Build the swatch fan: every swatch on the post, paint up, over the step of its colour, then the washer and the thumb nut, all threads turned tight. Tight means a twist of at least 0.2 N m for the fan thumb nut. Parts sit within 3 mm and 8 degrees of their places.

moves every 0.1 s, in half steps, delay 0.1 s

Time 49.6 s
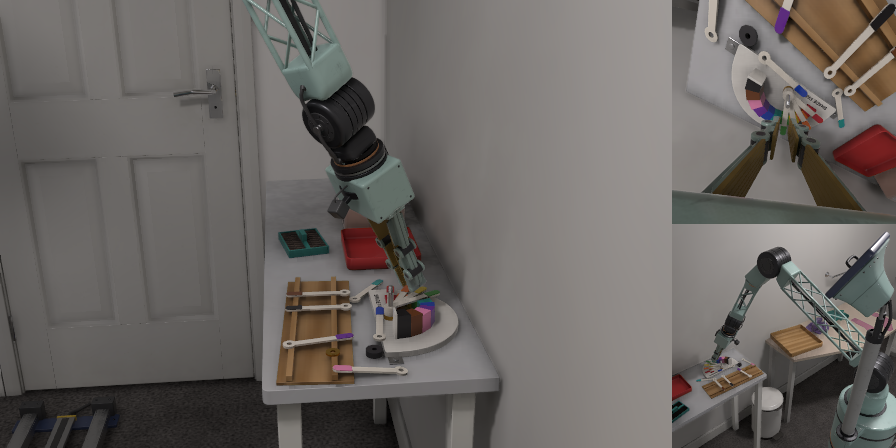C521 R530646556535591521449500586018e440469519

R499484502493488495500
R497486503490482493503
R495490507486476492500
R494494508482472490500
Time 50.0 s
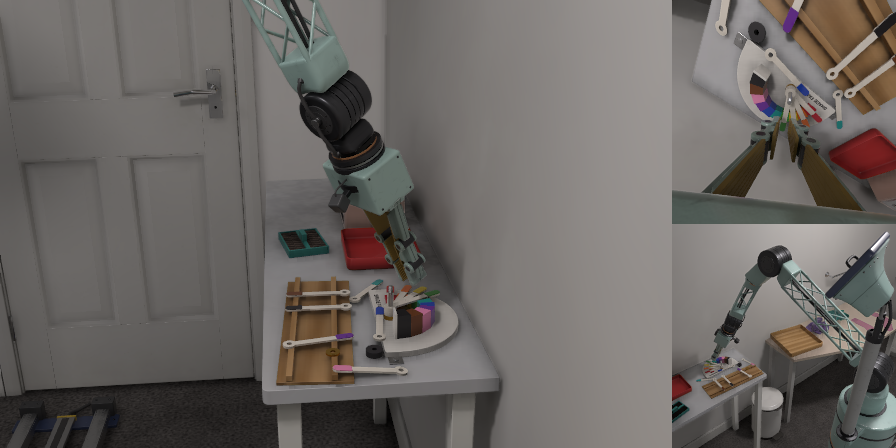C521 R530643556537591520442505581018e438467520

R495498511481470489500
R493500512481468489500
R492502509481468489500
R494502508482470490500
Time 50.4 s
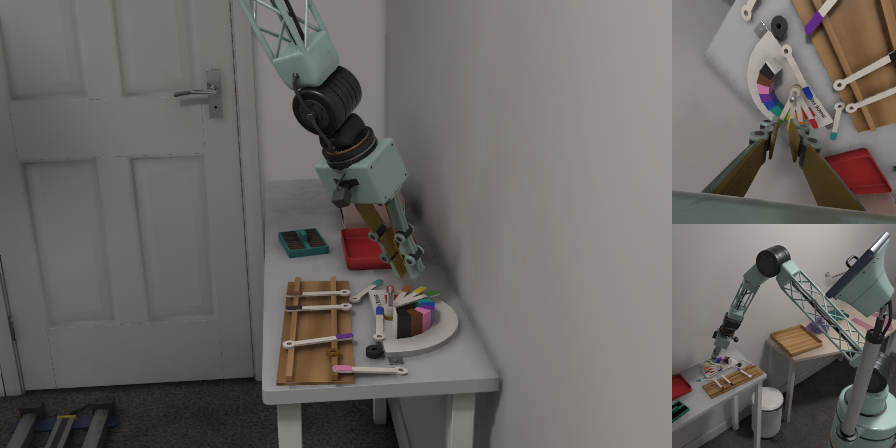C521 R528643559539590517426520564021e436466524

R493502510482470490500
R493502512482468490500
R493502512482468490500
R493504510482468490500
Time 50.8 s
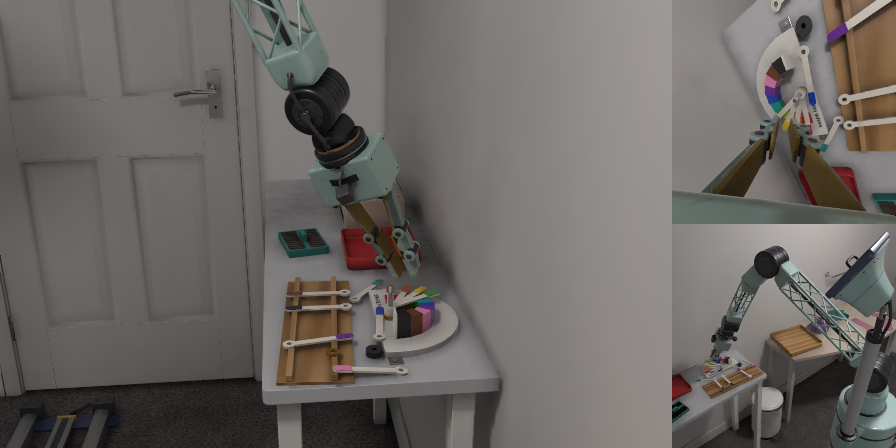C521 R527643561542589514415534541021e435466527

R493504510482468490500
R493504510482468490500
R493504512482470490500
R494502513482470490500
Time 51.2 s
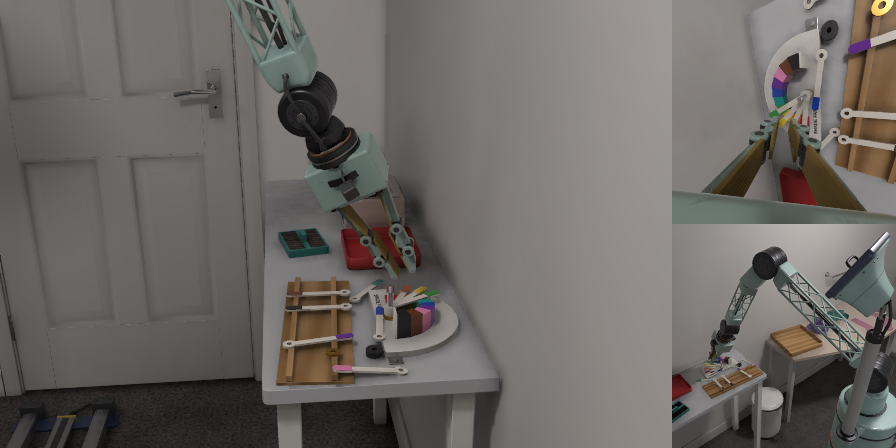C521 R526644563546588513411544514021e434466530

R493504510482468490500
R494504508484468491500
R493504510484468491500
R494504513484468491500
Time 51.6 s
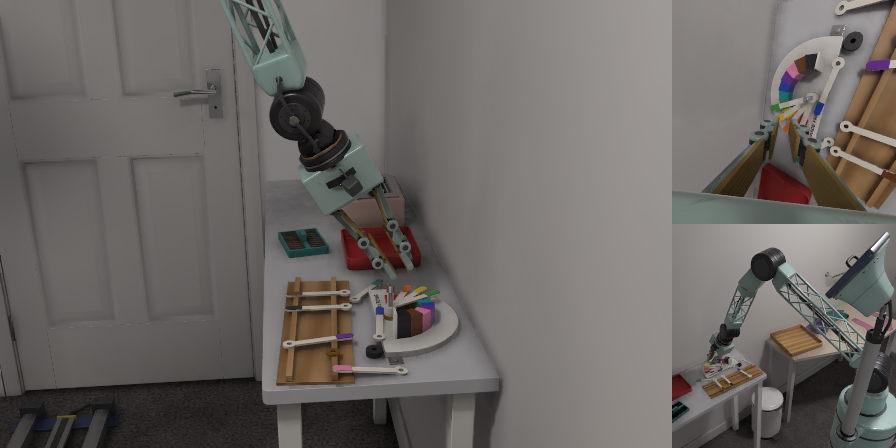C521 R525644566549586513415550487021e433466533

R494504513482466490500
R494506513485466489500
R493506512485468489500
R493506512485468489500
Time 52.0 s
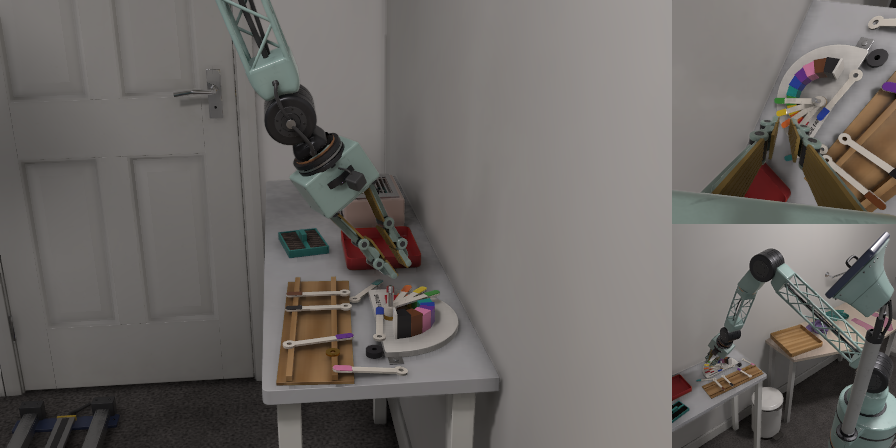C521 R523645568552584515425553460021e433467535

R494504513485468489500
R495504511487468490500
R494506513486466492500
R494506513487466490500
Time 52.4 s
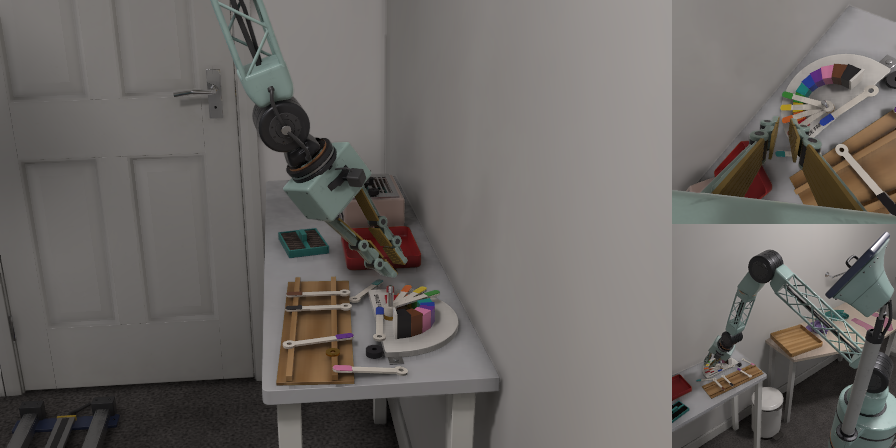C521 R522646571554582519442553437021e433468536

R494506513488466488500
R493504512488466488500
R494506513487466490500
R494506513488468488500
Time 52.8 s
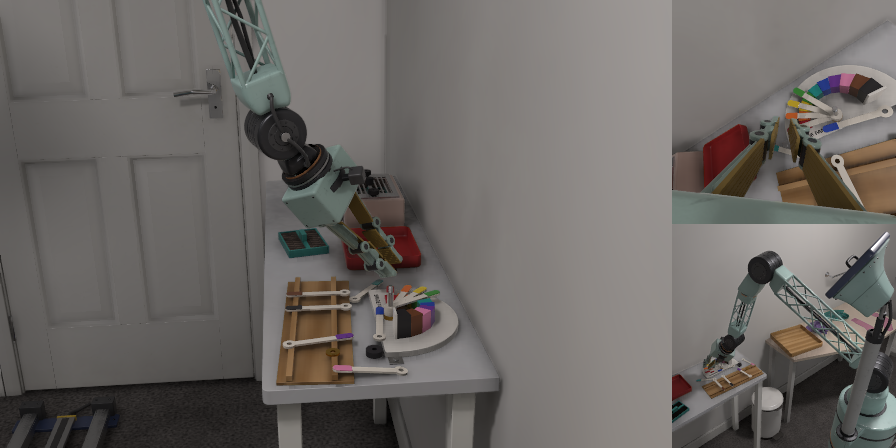C521 R521647573555580524462549422021e434470536

R494508513488468488500
R493506512490466489500
R494506513490466487500
R494508513490466487500
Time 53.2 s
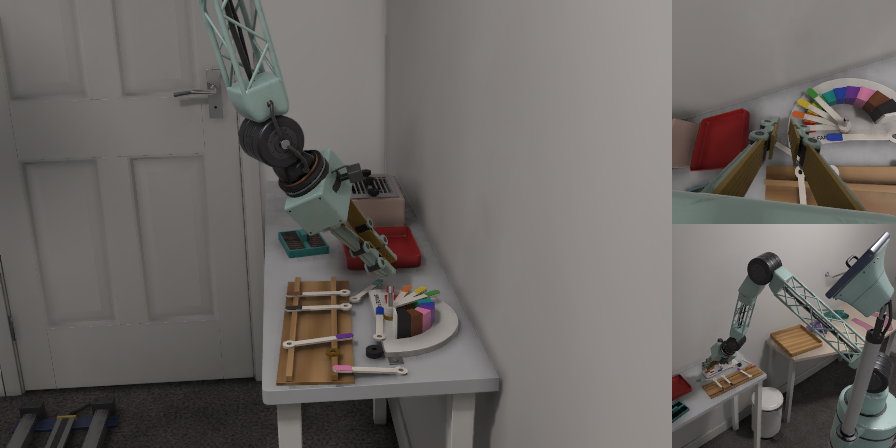C521 R519649577555578530490542410021e436472535

R494508515490466487500
R494506513492466488500
R494506513493464486500
R495510511493464486500
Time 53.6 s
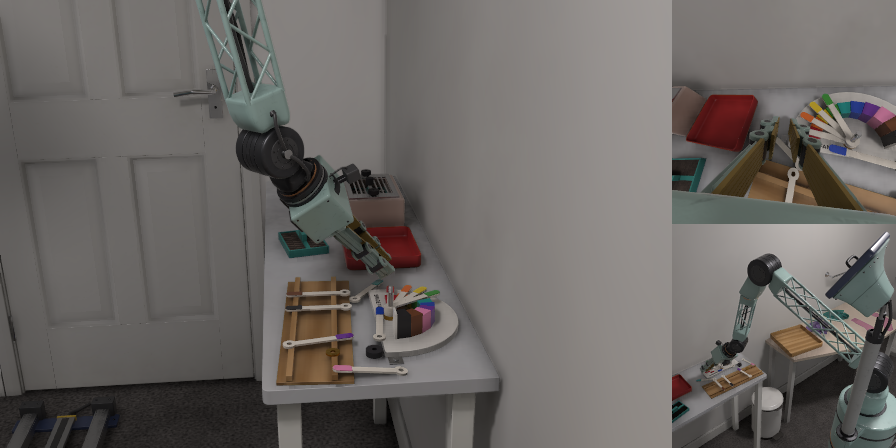C521 R518650579555575537514535407021e438475533

R494510513493466486500
R494510513494466484500
R494510513494466484500
R495510511496466485500
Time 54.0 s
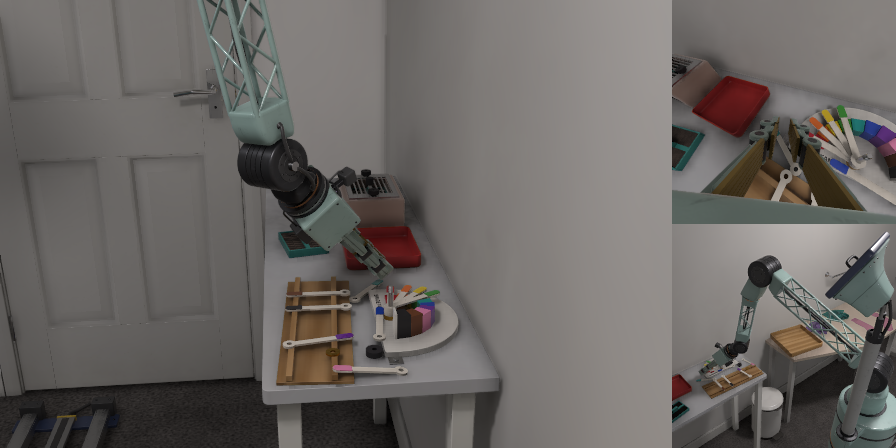C521 R517652582551572547545524414021e442478530

R494508513496466485500
R497510512496466483500
R497512512499466482500
R498514510499466482500
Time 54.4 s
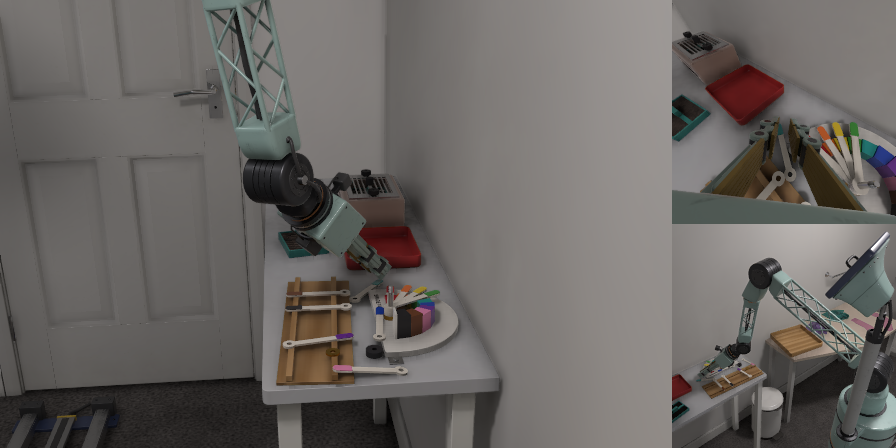C521 R516654585548569555565515425021e446483527

R499512508498468484500
R499512508499472487500
R498508504500480489500
R499504502501488492500
